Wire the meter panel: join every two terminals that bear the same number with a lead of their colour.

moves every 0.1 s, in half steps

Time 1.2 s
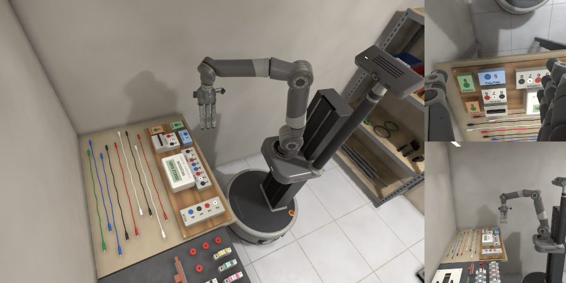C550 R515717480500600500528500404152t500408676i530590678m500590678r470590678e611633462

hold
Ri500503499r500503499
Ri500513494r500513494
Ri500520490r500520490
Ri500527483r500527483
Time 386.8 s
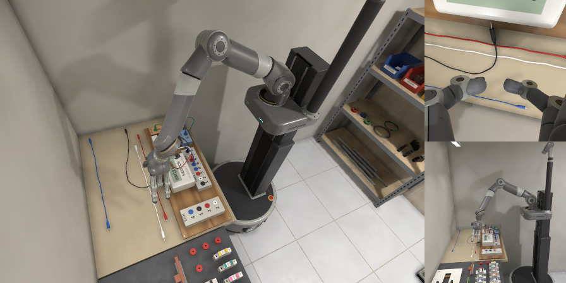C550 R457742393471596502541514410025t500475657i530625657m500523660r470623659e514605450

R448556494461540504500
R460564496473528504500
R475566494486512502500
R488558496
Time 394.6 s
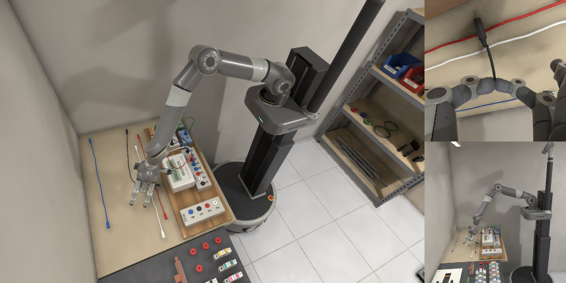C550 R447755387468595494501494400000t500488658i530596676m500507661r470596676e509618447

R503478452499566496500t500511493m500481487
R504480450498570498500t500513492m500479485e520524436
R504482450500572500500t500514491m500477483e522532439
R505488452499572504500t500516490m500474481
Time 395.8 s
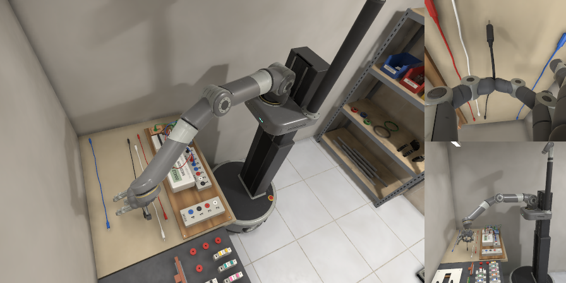C550 R449749366475593526410488458000t500488658i530595676m500507661r470595676e521638415

Rt500513492i500496502m500478485r500496502
Rt500510494i500494502m500483489r500494502
Rt500509495i500497501m500485490r500497501
Ri500501500r500501500
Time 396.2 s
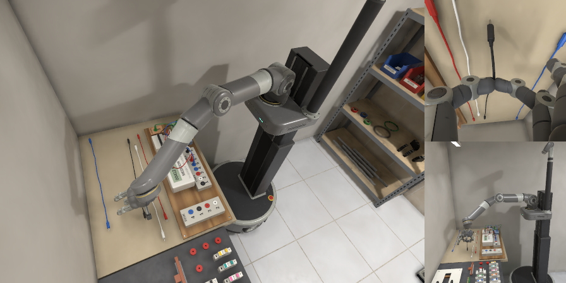C550 R449749366475593526410488458000t500488659i530590678m500507662r470590678e521638416

Ri500503499r500503499
Ri500503499r500503499
R497510506
R492526515
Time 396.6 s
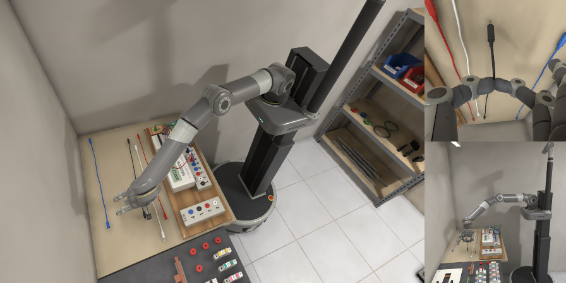C550 R449750366475593526410488458000t500488659i530593677m500507662r470593677e521639416

R491538521
R491542521
R491540521
R491540521
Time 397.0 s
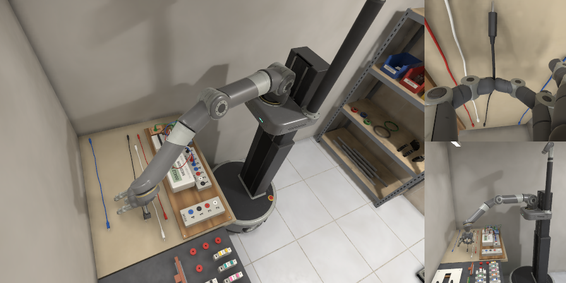C550 R447759371475593526410488458000t500488659i530594677m500507662r470594677e519644417

R489540520
R490540523
R491530517
R497514508
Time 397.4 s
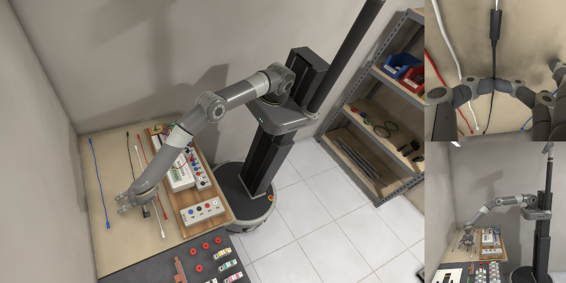C550 R444767375475593526410488458000t500488659i530594677m500507662r470594677e518650419

hold
Rt500510494m500483489
hold
Rt500508494i500503498m500486490r500504498
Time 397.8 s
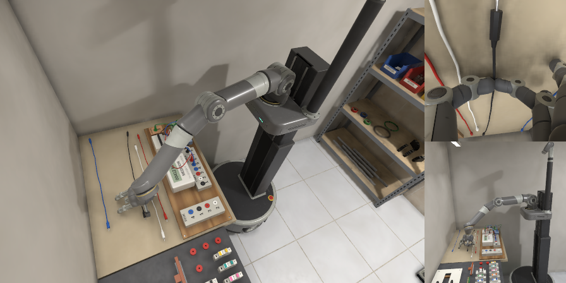C550 R444767375475593526410487458000t500488659i530594677m500507662r470594677e518649419

Rt500500497i500511494m500498495r500515492
Rt500490499i500526484m500511498r500521488
Rt500487500i500522487m500516499r500518489
Ri500515490m500515501r500516489
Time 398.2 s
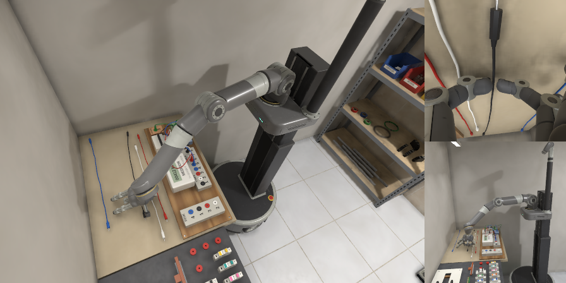C550 R444767375475593526410488458005t500484657i530612666m500512659r470611668e518650419

Ri500508493m500508501r500512491
hold
Rt500499500i500504497
Ri500503497
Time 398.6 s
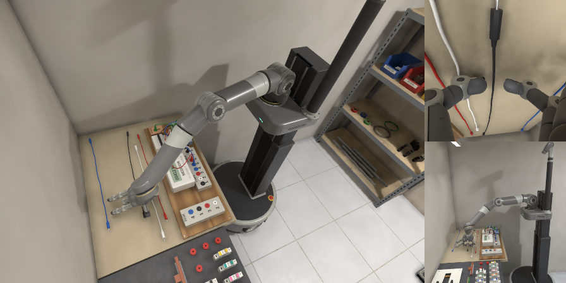C550 R444767375475593526410488458024t500475658i530620661m500523660r470624658e518650419

Ri500504497
hold
hold
Rr500502498
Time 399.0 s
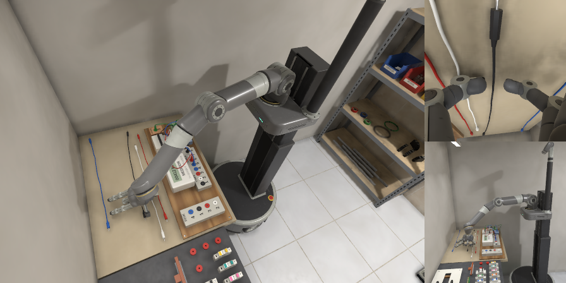C550 R444767375475593526410488458025t500475658i530624658m500523660r470623658e518650419

hold
R500494500
R500482500
R500472500
R500470502
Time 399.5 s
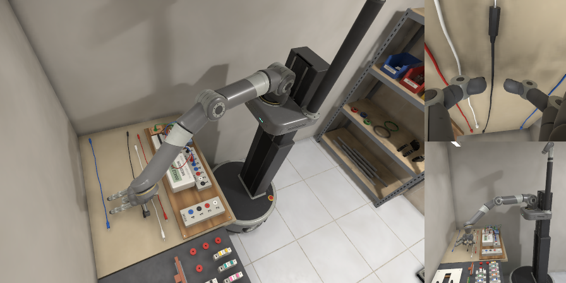C550 R444764375475593526410487458025t500475658i530624658m500523660r470623659e518646419

R500478502
hold
hold
hold
hold
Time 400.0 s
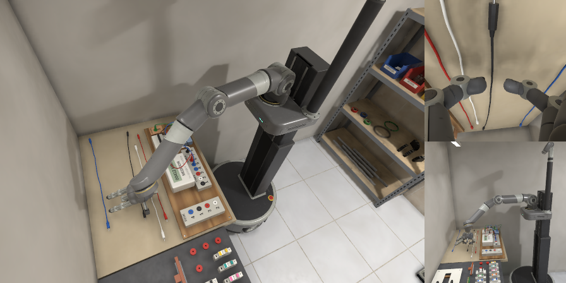C550 R444761376475593526410488458025t500475658i530624658m500523660r470623659e518644419

R502476500498500500500e492478511
R502454500496498501500
R502442502487492504500
R508444503479488505500
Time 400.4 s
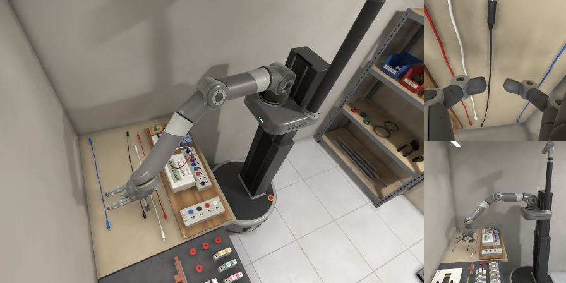C550 R445753375473594521412484456025t500475658i530624658m500523660r470623659e516633424

R510440504473482506500
R515440504468476509500
R517440505466472511500e499404585
R522444503466466511500e501420587
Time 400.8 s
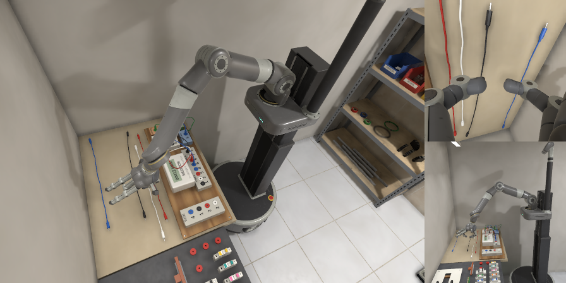C550 R447740376464593494422466447025t500475658i530624658m500523660r470623659e516609439

R524446502468460511500
R524452500472460512500
R520470499482468509500
R514486498493478507500
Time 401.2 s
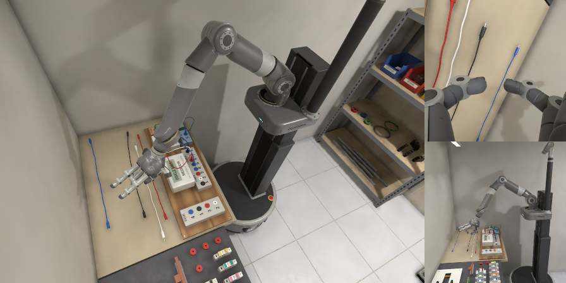C550 R453729375462586465443449436025t500475658i530624658m500523660r470623659e520595449

R512492500495482505500e529476468
R514492500495482505500e545474442
R514486500497482508500e545480444
R508482499497482508500e531486468
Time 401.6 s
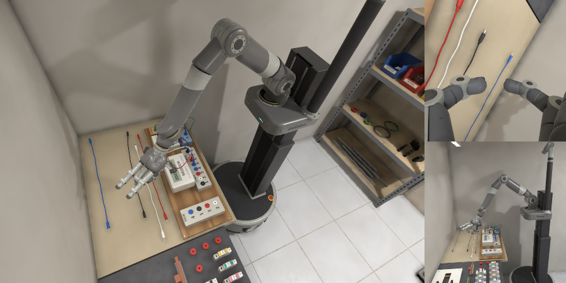C550 R456727375463583457456444430025t500475658i530624658m500523660r470623659e529590439

R508486501497482508500e516490488
R518482501498464514500e515486494
R531474497502440525500e516482501
R539472496509428532500
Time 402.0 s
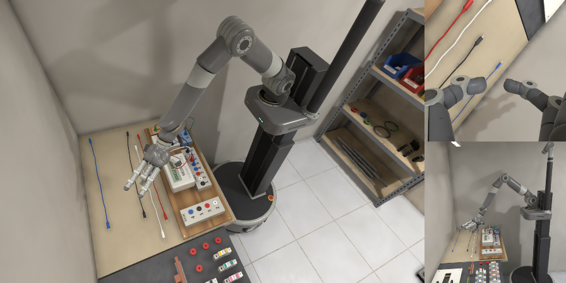C550 R460722374468578446485440421025t500475658i530624658m500523660r470623659e533587437

R537476498513424534500
R533484497515422535500
R531490495517422533500
R529496494519420531500
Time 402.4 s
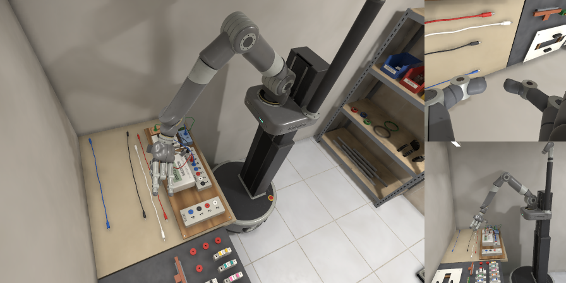C550 R468718373482578440548454425025t500475658i530624658m500523660r470623659e535585437

R528500492520418529500
R523506495518418527500
R519512495517416523500
R515518496513424518500
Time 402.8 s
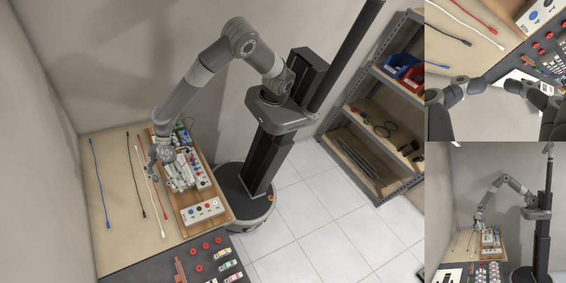C550 R474719372502584446592477468025t500475658i530624658m500523660r470623659e535588433

R513522496510436512500
R509528497507458507500
R504534499
R504526499500498500500
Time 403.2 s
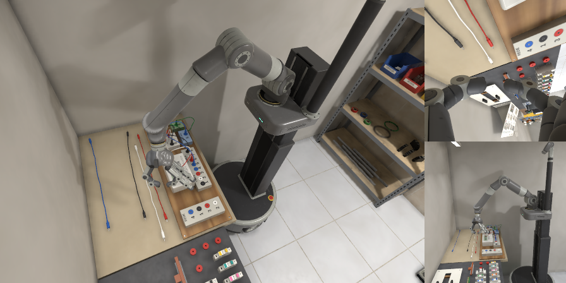C550 R476724372513587453599485500025t500475658i530624658m500523660r470623659e531594429

R502510500
hold
hold
hold
B506500500
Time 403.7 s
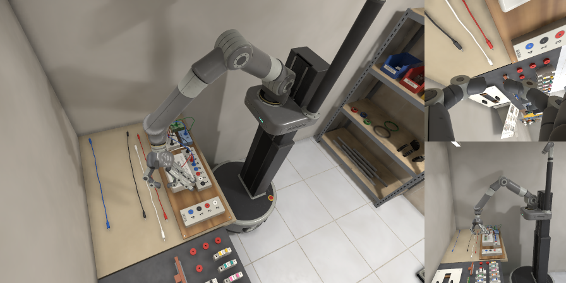C550 R477727372514587453599484500025t500475658i530624658m500523660r470623659e531595429

B518500500
B533500501
B546500501
B553500501
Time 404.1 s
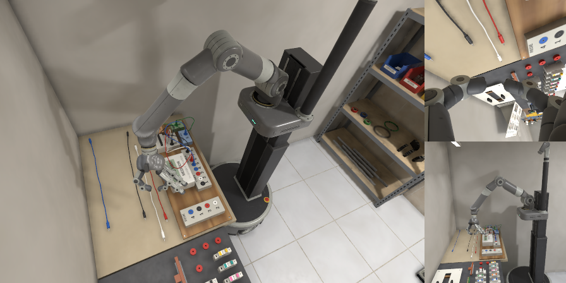C550 R465727366513587453599485499025t500475658i530624658m500523660r470623659e519595423

B553500501
B547500501
B537500501
B523500500
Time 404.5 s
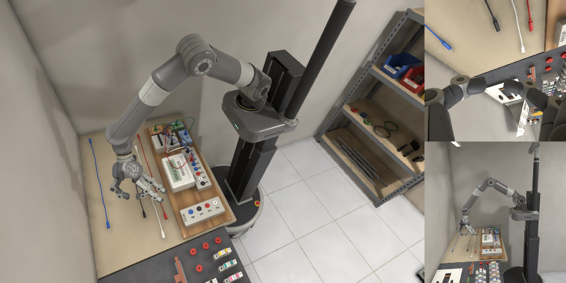C550 R445727356514587453599484500025t500475658i530624658m500523660r470623659e500595414

B509500500
hold
hold
hold
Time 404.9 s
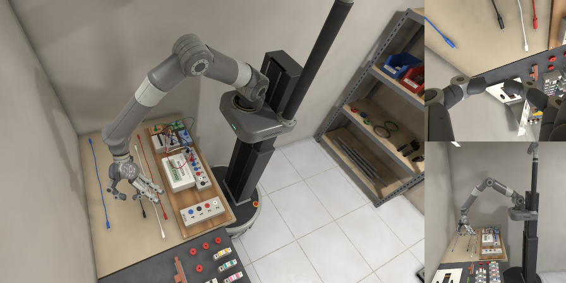C550 R444727356514587453599485500025t500475658i530624658m500523660r470623659e498595413

hold
hold
hold
R481500493
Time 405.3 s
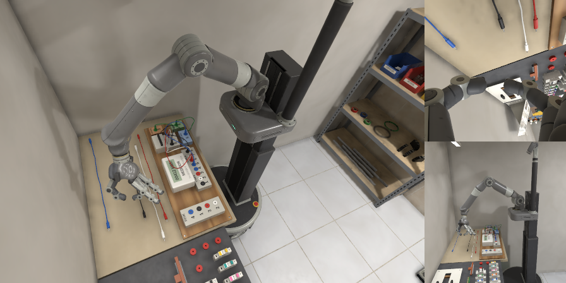C550 R444727356514587453599484500025t500475658i530624658m500523660r470623659e498595413

R458504483
R441514476
R430522470
R426540468
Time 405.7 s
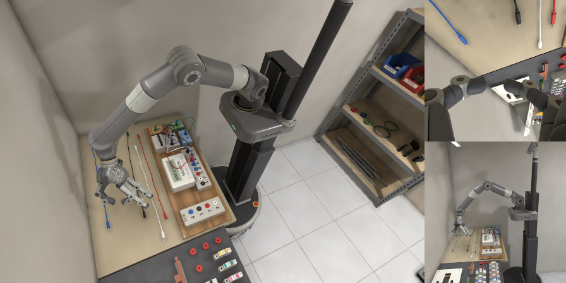C550 R432729351514587453599484500025t500475658i530624658m500523660r470623659e492605411

R428562470
R439582476
R456592483
R473588490
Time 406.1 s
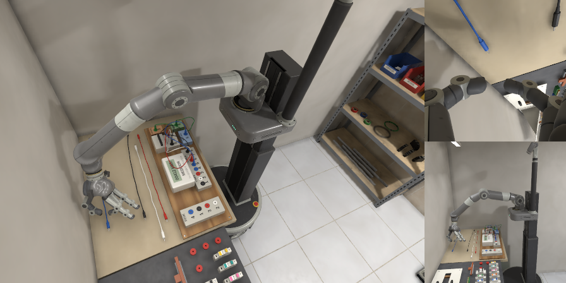C550 R419744346515587454599484500025t500475658i530624658m500523660r470623659e483630409

R487576494
R494558497
R498540500500504502500
R498520502
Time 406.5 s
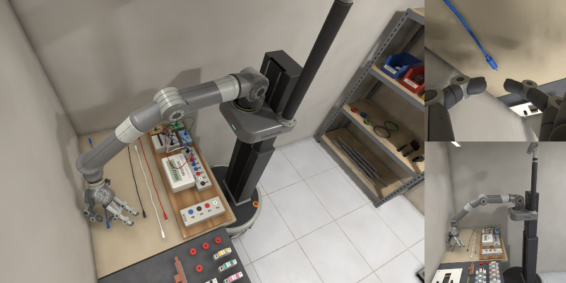C550 R417759344514587453599484500025t500475658i530624658m500523660r470623659e481642409

R500506500
hold
hold
R500514500500496500500
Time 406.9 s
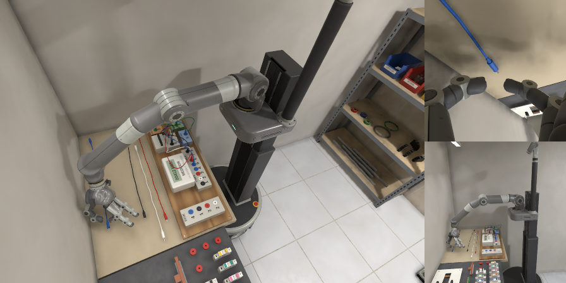C550 R416760344513587453599484499025t500475658i530624658m500523660r470623659e481643409

R500530500500492500500
R502536502
R500530500
R502522500
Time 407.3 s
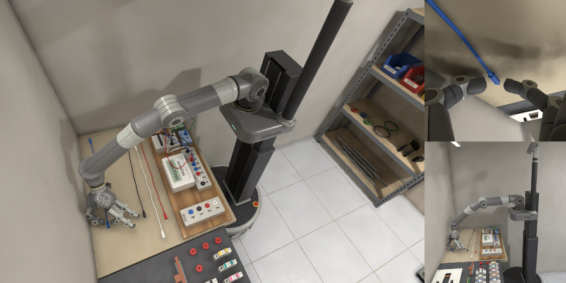C550 R417767344515587454599484502025t500475658i530624658m500523660r470623659e481651409

R500516500
R500510500
hold
hold
Rt500504501m500495500r500502498
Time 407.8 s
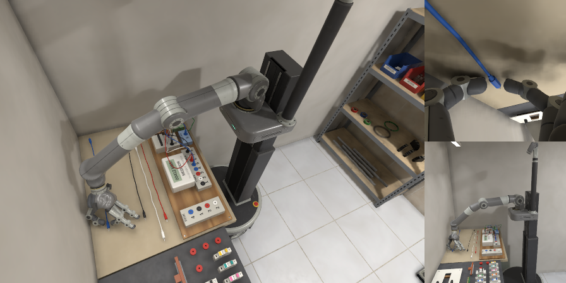C550 R416769344514587453599485502024t500476657i530624658m500523660r470623659e481653409

hold
Rm500495500
Rt500503500m500495499
Rt500503500m500495500
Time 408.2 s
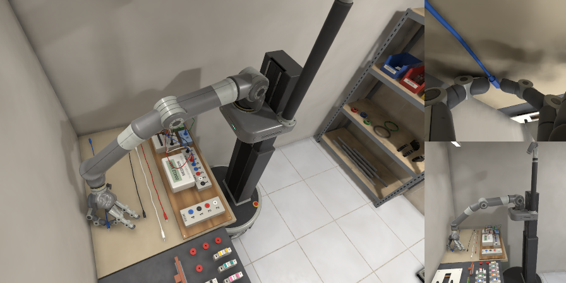C550 R416769344514587453599485502013t500480658i530624658m500516660r470622660e481653409

Rt500503500m500495500
Rt500503500m500495500
Rt500499500m500499499
Rt500501499i500499500m500496497r500501499
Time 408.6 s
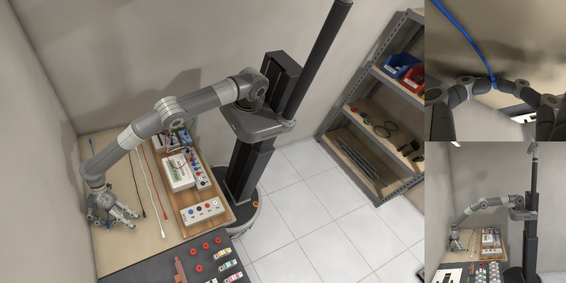C550 R417769344515587454599485502007t500482657i530624658m500512660r470622660e481653409

Ri500497502r500499500
Rt500502499i500497502m500496498r500498501
Ri500499500m500497499r500499501
Rt500503499m500497499r500501499
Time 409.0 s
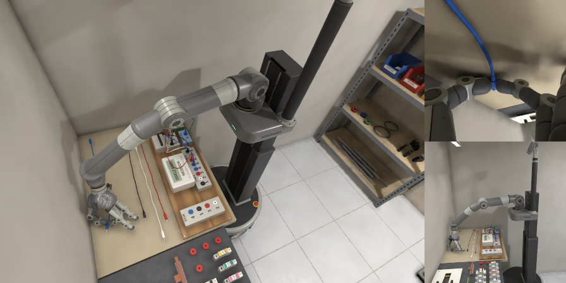C550 R417769344515587454599484502005t500482657i530614666m500511658r470616664e481653409

Ri500501499m500496499r500500499
Ri500499501r500496503
Rt500503499i500498501r500492506
Rt500504499i500498501m500495498r500492505
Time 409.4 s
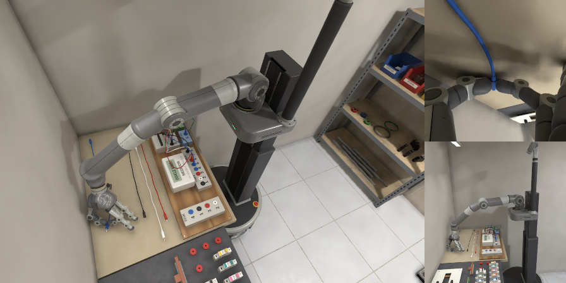C550 R417769344515587454599484502005t500483657i530611668m500511659r470613666e481653409

Ri500498501r500492505
R500498500i500494504r500493504
R500494500t500504498i500493504m500493497r500492505
R500488500m500494497
